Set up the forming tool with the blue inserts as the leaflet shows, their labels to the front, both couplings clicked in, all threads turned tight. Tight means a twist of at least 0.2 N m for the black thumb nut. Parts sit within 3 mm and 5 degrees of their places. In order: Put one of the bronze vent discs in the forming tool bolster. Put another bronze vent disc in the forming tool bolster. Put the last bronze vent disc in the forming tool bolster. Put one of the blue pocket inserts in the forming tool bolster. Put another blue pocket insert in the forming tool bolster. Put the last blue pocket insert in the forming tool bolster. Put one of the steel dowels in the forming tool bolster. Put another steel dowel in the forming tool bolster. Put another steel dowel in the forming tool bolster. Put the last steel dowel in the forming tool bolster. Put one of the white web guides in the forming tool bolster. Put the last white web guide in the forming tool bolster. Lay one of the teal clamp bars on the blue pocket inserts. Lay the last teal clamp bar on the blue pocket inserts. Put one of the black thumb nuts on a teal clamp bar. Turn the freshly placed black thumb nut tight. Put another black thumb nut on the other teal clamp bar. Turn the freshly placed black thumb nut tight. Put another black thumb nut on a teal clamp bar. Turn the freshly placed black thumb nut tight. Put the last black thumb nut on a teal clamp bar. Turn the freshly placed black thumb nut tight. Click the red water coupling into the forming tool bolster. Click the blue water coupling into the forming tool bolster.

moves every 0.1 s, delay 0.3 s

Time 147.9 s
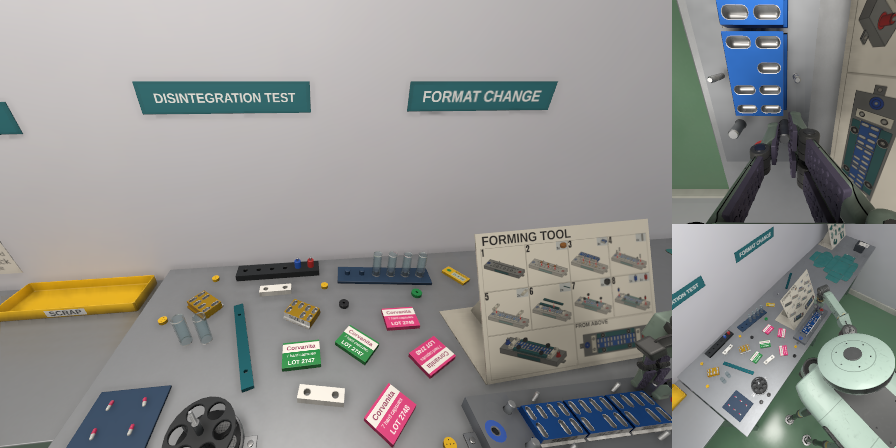C529 R644619319513599502489500599009e593568240

R501520501
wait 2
R501510501
R501502500499500501510
R501501500
R501500500
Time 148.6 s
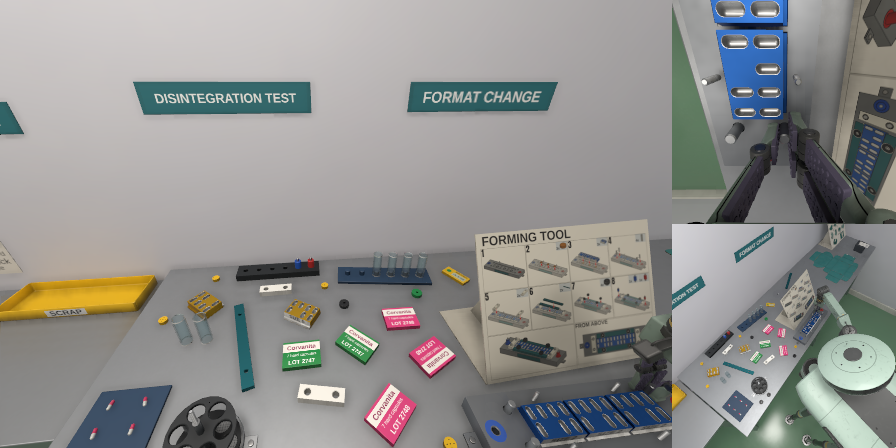C529 R644621319513599502489500599009e593569240

R500500501
hold
hold
hold
R496487499
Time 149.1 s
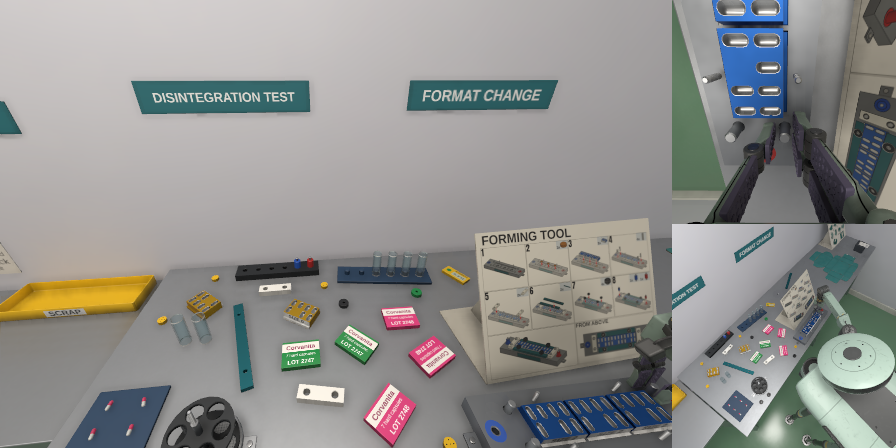C529 R643621319512599501489500599019e592569240

R490473498500500500540
R478463493500498500540
R467465486500496500540
R456479477500493501540
R447492471500490502540
